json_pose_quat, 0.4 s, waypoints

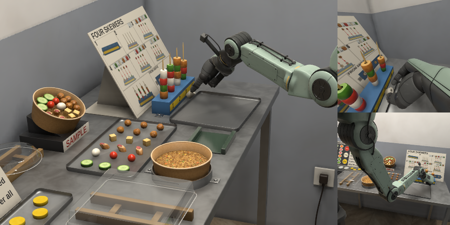R 798 7 47, 48 42 -77, 56 -82 -10, 13, tips 19 34 148, 21 80 151, 8 53 89, -13 48 80. Base. Camera -542 1154 672, 73 -56 -38, -62 -79 -2
{"arm": {"position": [0.798, 0.007, 0.047], "rotation": [0.144, -0.903, -0.264, -0.306], "gripper": 0.013, "thumb": [0.019, 0.034, 0.148], "index": [0.021, 0.080, 0.151], "middle": [0.008, 0.053, 0.089], "ring": [-0.013, 0.048, 0.080]}, "base": [0.000, 0.000, 0.000]}

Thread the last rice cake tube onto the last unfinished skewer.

{"arm": {"position": [0.805, 0.011, 0.029], "rotation": [0.144, -0.903, -0.263, -0.306], "thumb": [0.019, 0.033, 0.148]}}
